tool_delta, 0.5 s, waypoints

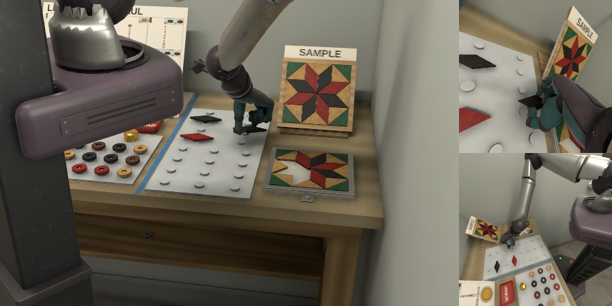R 48 581 1229, 0 100 0, 65 0 76, 17, tips 17 24 107, 17 68 107, 6 44 68, -10 42 60, -21 40 55. Base. Camera 608, 0 46 89, 100 0 0

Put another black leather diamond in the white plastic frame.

R380457501500500526497t500501499i500497499m500500501r500500500l500500500 B500500500
